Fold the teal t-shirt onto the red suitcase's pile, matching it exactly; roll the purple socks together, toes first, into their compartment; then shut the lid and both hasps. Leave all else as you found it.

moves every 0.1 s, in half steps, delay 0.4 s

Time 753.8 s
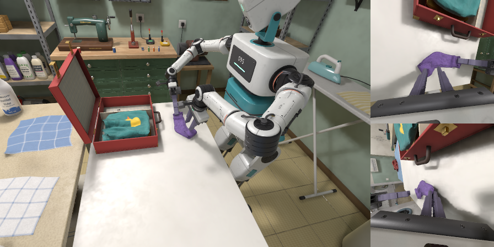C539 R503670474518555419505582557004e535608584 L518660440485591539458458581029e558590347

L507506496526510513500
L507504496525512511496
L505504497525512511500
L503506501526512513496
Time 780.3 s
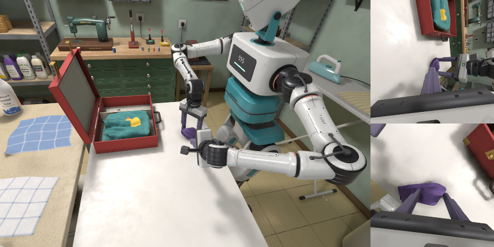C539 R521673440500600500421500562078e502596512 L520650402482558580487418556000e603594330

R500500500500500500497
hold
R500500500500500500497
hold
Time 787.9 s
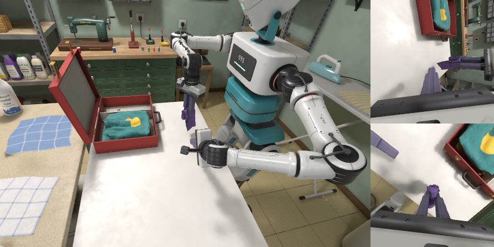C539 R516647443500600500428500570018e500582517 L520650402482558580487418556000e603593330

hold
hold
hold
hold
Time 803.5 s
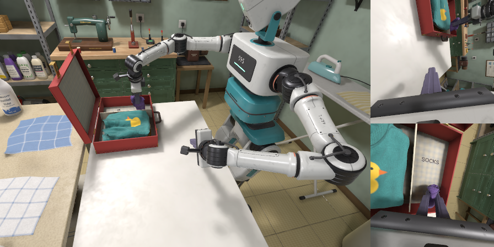C539 R447657483493595531478468592018e500585519 L520650402482558580487418556000e603594330

R503512489490500499500
R501512490490500499500
R501512490486500496500
R503514489484500496500
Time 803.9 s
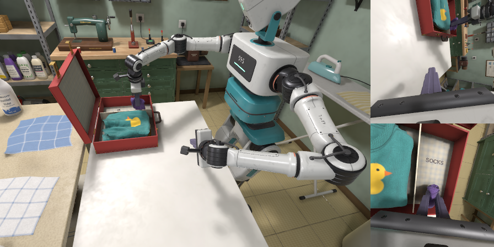C539 R447660481495597523479476595018e500587521 L520650402482558580487418556000e603594330

R504516491482500497500e501508525
R502516492482500497497e502506527
R502514492482500497500
R500512493482500497500
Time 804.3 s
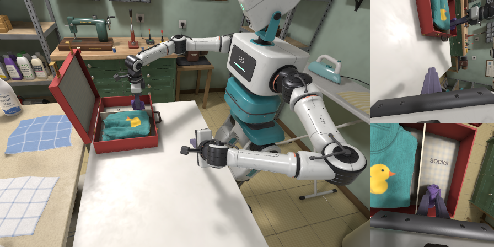C539 R448662479497599514478485596018e500589524 L520650402482558580487418556000e603594330

R500510493482500497500
R500512496484500496500
R501510497484500496500
R500510500485500497500
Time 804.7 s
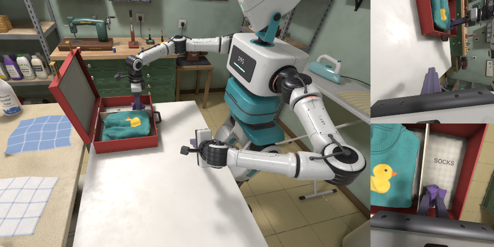C539 R448666477499600501478499597017e501591529 L520650402482558580487418556000e603594330

R501508502485500497500
R500506500486500496500
R500506500492500498500
hold
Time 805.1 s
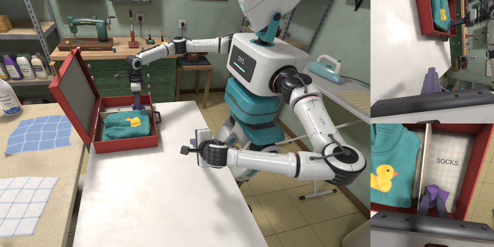C539 R449668476502599489478512597017e502594534 L520650402482558580487418556000e603594330

R500500500
hold
hold
hold
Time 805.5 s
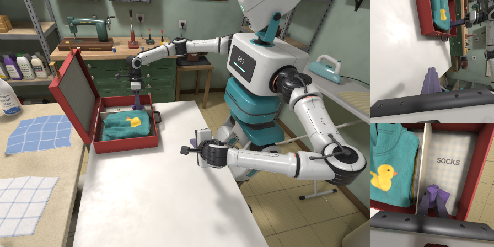C539 R449669476504598481478520596017e502596538 L520650402482558580487418556000e603594330

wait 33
R501502502489500497500
R499502503476500495500
R499502505474500494500
R499500505474500494500
R498500504471500494500
R498500504471500494500
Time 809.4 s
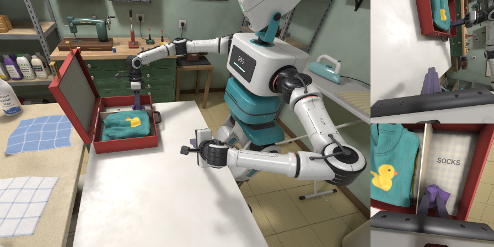C539 R449669476505597478478523595016e503597539 L520650402482558580487418556000e603594330

R499500505474500494500
R500498504476500495503
hold
R499500503500500500509
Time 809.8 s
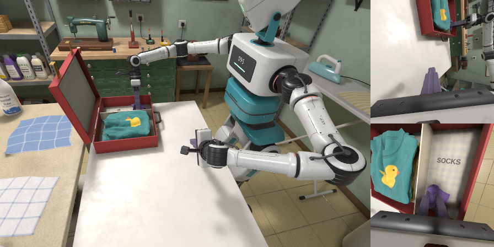C539 R448669477509590458480543588016e505601545 L520650402482558580487418556000e603594330

R499502503508500502500
R499500505515500503513e495480496
R500500507518500503500
R500500507518500503506
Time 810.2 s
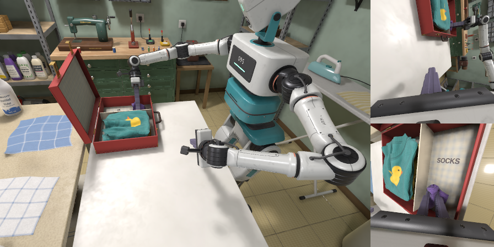C539 R448669478512582445481557580016e507605548 L520650402482558579487418556000e603594330

R498502508521500504500
R495500507522500506506
R499502505521500504500
R500500507518500503506
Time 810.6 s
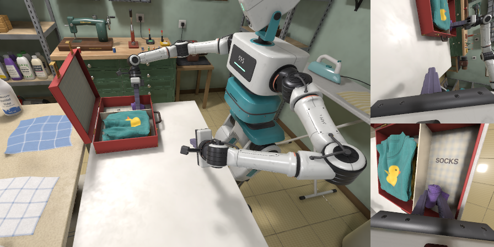C539 R448669479511587453480549585031e506602547 L520650402482558580487418556000e603594330

R500500507518500503500
R498498508518500503505
R499498505516500504500
R499500505514500504500
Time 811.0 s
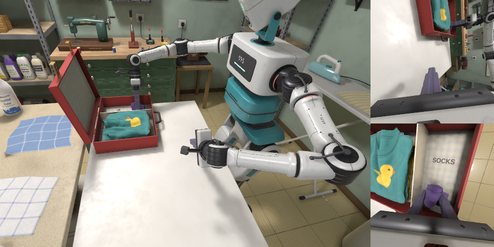C539 R447669481507594467479534592043e505599545 L520650402482558580487418556000e603594330

R499500505508500502500
R499500503505500501500
hold
hold
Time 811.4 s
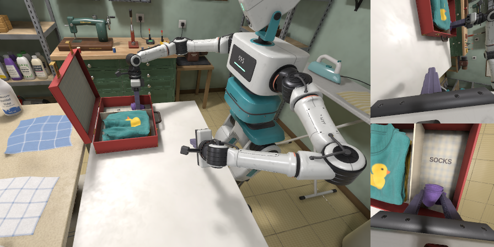C539 R447669482504598479478521595054e503596542 L520650402482558580487418556000e603594330

hold
hold
R500496500502500499503
R500494500503500501500
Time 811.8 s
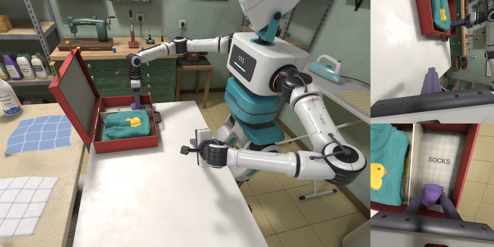C539 R447669483503599484478516596054e503595541 L520650402482558580487418556000e603594330

R500490500503500501500
R501488502503500501504
R500484500503500501500
R498482501504500500500
R500480500504500500500
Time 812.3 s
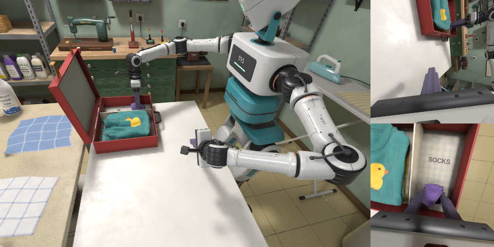C539 R447668483503599485478515596055e503595540 L520650402482558580487418556000e603594330

R500480500504500502500
R499476503504500502500
R499472503505500501503e498480497
R500468500507500500500e498474492
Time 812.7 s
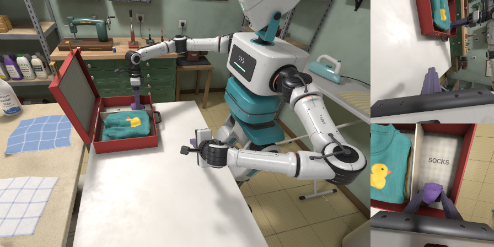C539 R447664483503599488478512597058e502593540 L520650402482558580487418556000e603594330

R500464500507500500500
R501462502505500501500
R501460502505500501500
R501460502504500500500
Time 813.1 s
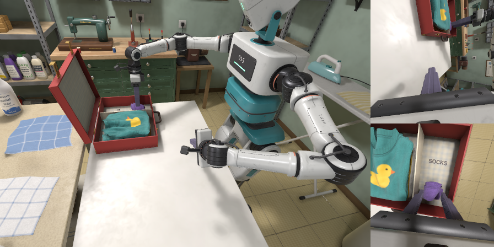C539 R447659483501600492478508597059e502590539 L520650402482558580487418556000e603593330

R503460501504500500500
R505460501504500500500
R505460501505500501500
R504476502
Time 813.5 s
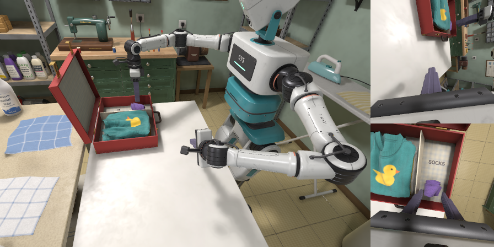C539 R447650484500600496478504597061e502585538 L520650402482558580487418556000e603593330

hold
R501500502
R500500500
R499496498498500501500
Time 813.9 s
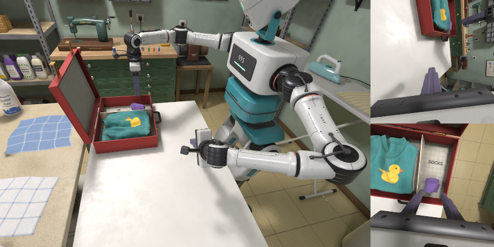C539 R448642484499600500478500597061e501581537 L520650402482558580487418556000e603593330

R495474499497500511500
R487452498495500524497
R483442498494500529500e513472543
R480442498493500532500
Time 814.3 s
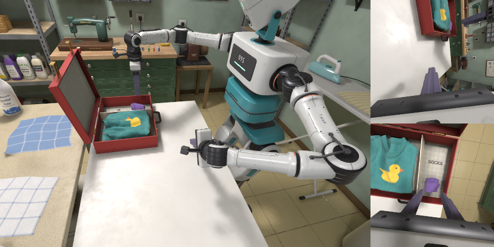C539 R448642484500600500478500598061e501581537 L520650402482558580487418556000e603593330

R476442495494500529500
R474442494494500529500
R474446494494500529500
R472448495494500529500
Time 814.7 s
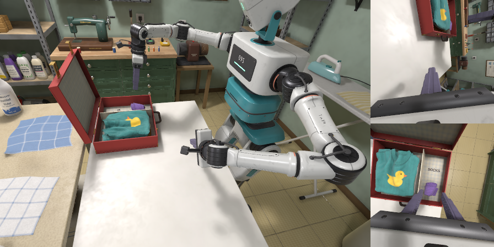C539 R445631484482598496478500598059e503577544 L520650402482558580487418556000e603594330

R469446495492500530500
R468448493492500530497
R468450493494500529500e509488516
R467450494494500529500
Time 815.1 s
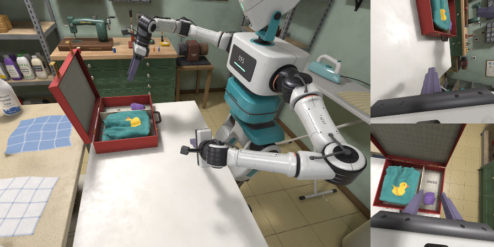C539 R440619482461591491478500597058e506573550 L520650402482558580487418556000e603594330

R465450495495500531500
R462454494495500531500
R458454492494500529500
R454454492492500530500
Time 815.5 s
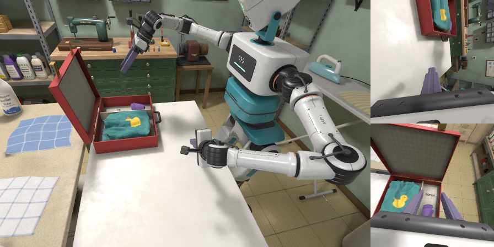C539 R433607481441580486478501597058e507571554 L520650402482558580487418556000e603594330

R451454491492500530500
R448456490495500531497
R445456488495500531500e495504491
R442458487493500532500e493506488
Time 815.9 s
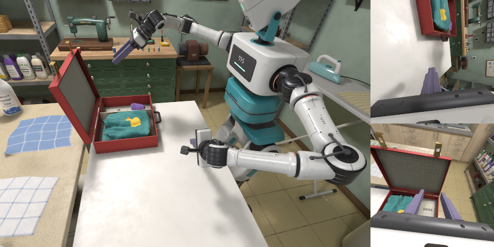C539 R424597479425564483478500597055e508571556 L520650402482558580487418556000e603594330

R440458488492500530500e491512484
R439460486494500529500e491512480
R436460486495500531500
R439462486494500529500
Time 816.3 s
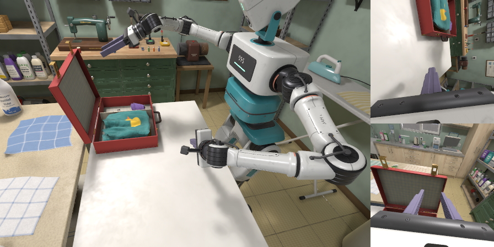C539 R412587477413544480478500597052e508572555 L520650402482558579487418556000e603594330

R462478494495500519500
hold
R500498500
hold
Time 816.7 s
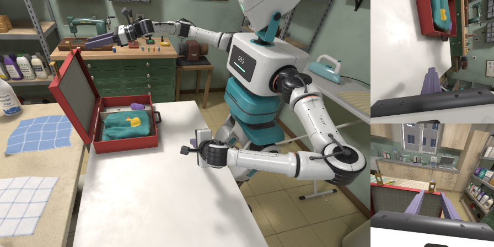C539 R398578474405523478477500597052e505575550 L520650402482558579487418556000e603594330

R497502499500500500497
R485504497
R471506494
R465508490
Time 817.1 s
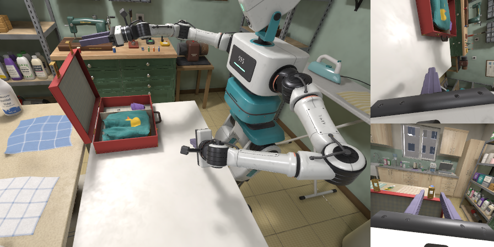C539 R395576473404517478477500597052e504577548 L520650402482558579487418556000e603594330

R463508491500500500497
R464508493
R464508493500500500497
R465508490
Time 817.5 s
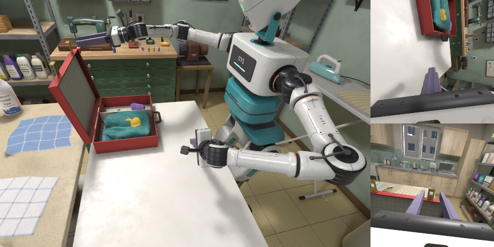C539 R391577472404517478477500597049e504577545 L520650402482558579487418556000e603594330

R467508491500500500497
R481504495
hold
hold
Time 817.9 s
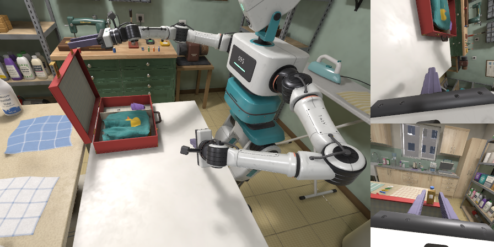C539 R383579470404517478477500597043e502578538 L520650402482558579487418556000e603594330

R500500500500500500497
hold
R500500500500500500497
Re501490502
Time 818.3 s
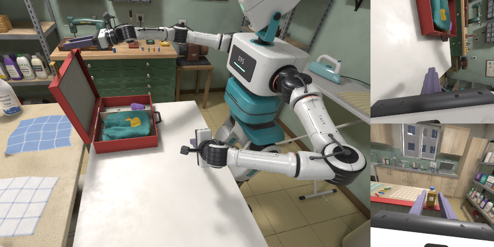C539 R379580469404517478477500597040e501578533 L520650402482558579487418556000e603594330

R501500502500502500497
hold
R500500500500500500497
hold
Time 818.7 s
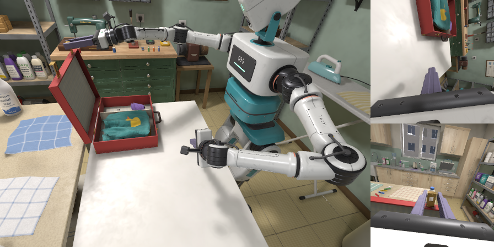C539 R379580469404517478477500597034e501578533 L520650402482558580487418556000e603594330

R498500501500500500497
hold
R499500503500500500497
hold
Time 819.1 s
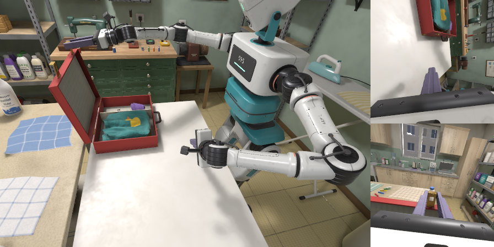C539 R379580469404517478478500597028e501577533 L520650402482558580487418556000e603594330

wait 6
R505500504
R510498506
R517498506
R523498508
R528498509499500498500
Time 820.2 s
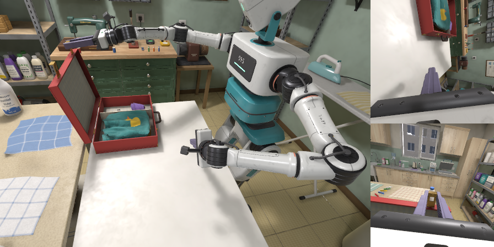C539 R379580469404517478478500597026e501577533 L520650402482558580487418556000e603594330

R534498511
R539498512501500497500
R542500513
R545500514
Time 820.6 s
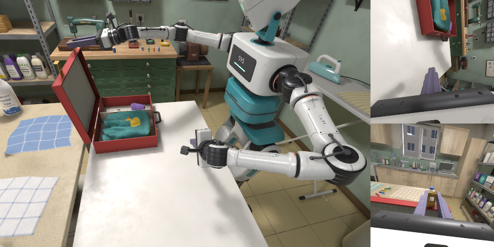C539 R383579470404517478478500598026e501577537 L520650402482558580487418556000e603594330

R547502514499500498500
R549504513e513498539
R547506514501500497500e515496538
R543506515e514496533
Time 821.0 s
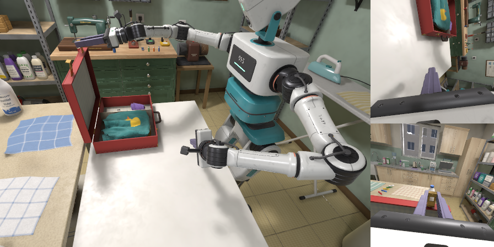C539 R391578472404518478478500598026e503577544 L520650402482558580487418556000e603594330

R536506511
R521504509
hold
hold
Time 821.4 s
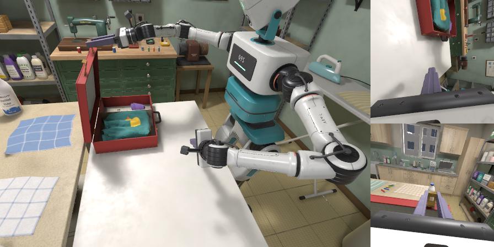C539 R402579474404519478478500598026e506577552 L520650402482558580487418556000e603593330

R499502503499500498500
R502502503
R514504508
R529508511
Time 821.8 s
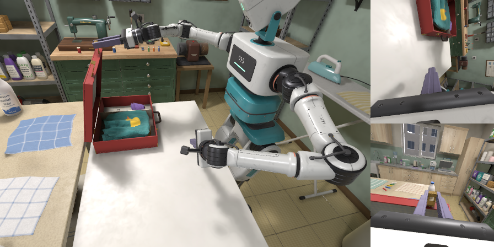C539 R407580475404519478478500598026e507577555 L520650402482558580487418556000e603594330

R545514514501500497500
R556518517500500496500
R561524518
R566528520500500496500e523506540
R566534520e522506534
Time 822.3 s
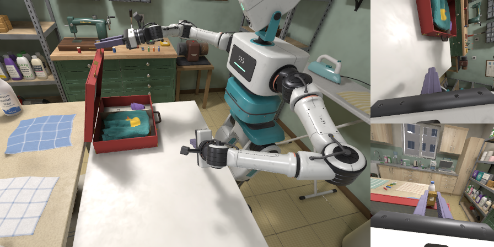C539 R410580476404519478478500598026e508578558 L520650402482558580487418556000e603594330

R564538519500500496500e522510534
R563542517500500496500e520514528
R561546518e520512528
R558550517499502494500
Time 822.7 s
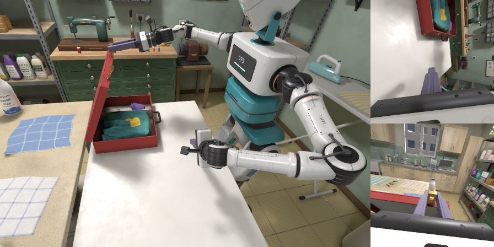C539 R424585479405521478477500597026e512580565 L520650402482558580487418556000e603593330

R556552517
R553556516500500496500
R550558515500500496500
R547562514499500494500
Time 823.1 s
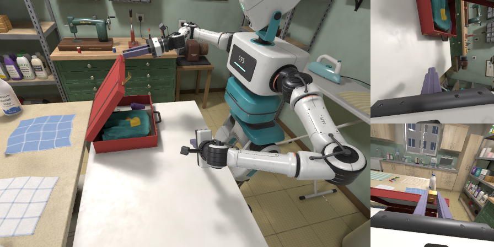C539 R438592482405522478477500597026e517582571 L520650402482558580487418556000e603594330

R545564511
R543566510500500496500e510516510
R540568509500500496500e509518508
R534570508
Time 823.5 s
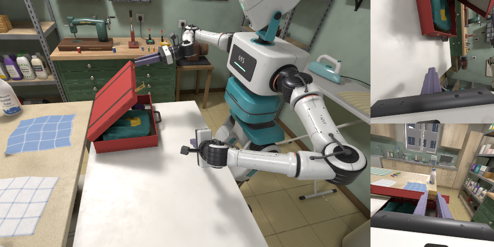C539 R450603486405523478478500597026e520587575 L520650402482558580487418556000e603594330

R532572507501500495500
R526570506501500495500
R522566506500500496500
R518560503
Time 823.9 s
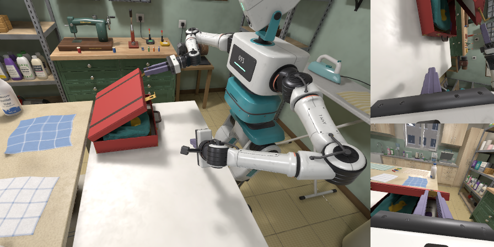C539 R460616488406525478478500597026e522591577 L520650402482558580487418556000e603594330

R513554502500500496500
R510546501e499514494
R507542500e496510493
R504534500
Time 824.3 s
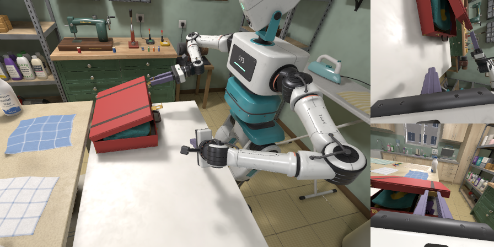C539 R466630489406527478477500597026e525598578 L520650402482558580487418556000e603594330

R503528498
R502518499
hold
hold
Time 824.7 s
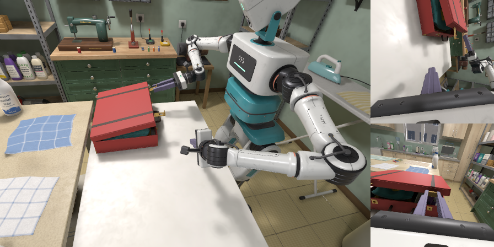C539 R469640490407528478477501597026e525602577 L520650402482558580487418556000e603594330

hold
R501510497 L471482521497490499500
R502520499501500497500 L443462542495480496500
R503526498 L435456551494478497500
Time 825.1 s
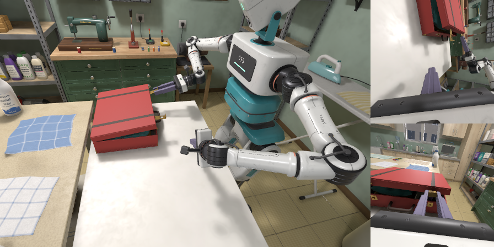C539 R470644490407529478477501597026e525604577 L520650402482558579487418556000e603594330

R502526499 L437462547494478497500
R501526497 L439468546494476497500
R501526497 L439472546494476497500
R501522497 L442474547495476496500
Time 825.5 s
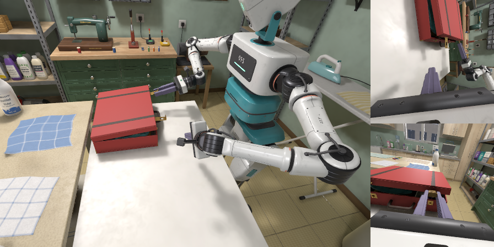C539 R470647491407529478477501597026e525604577 L512645408476560576480420557000e600594330

R499520498 L444478543495476496500
R499518498 L447482544495476496500e437476522
R499516498 L448486546494476497500
R499516498501500497500 L449488543493476495500
